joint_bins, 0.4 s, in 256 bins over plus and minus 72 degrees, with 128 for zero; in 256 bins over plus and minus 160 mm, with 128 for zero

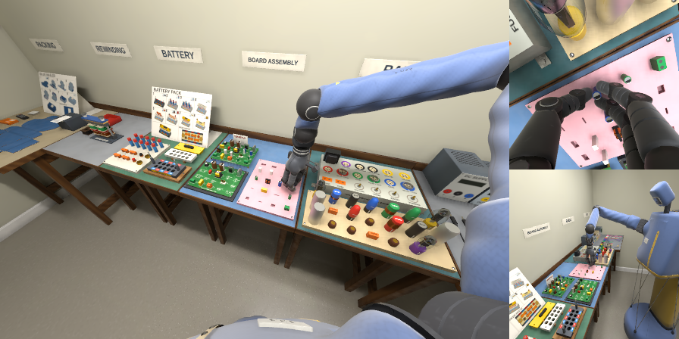R joints 114 46 -120 125 -71 6 43, 618 -247 862, 0 0 -100, -55 84 0, 3, tips 0 -13 178, 15 13 179, -15 12 179. Torso joints 603. Base. Head -7 43. Camera 138 -16 1424, 72 -9 -68, -12 -99 0

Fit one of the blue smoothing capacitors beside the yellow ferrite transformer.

129 128 129 128 127 130 128 0 128 130 126 128 127 127 128 127 127 128 128 128 128 128 128
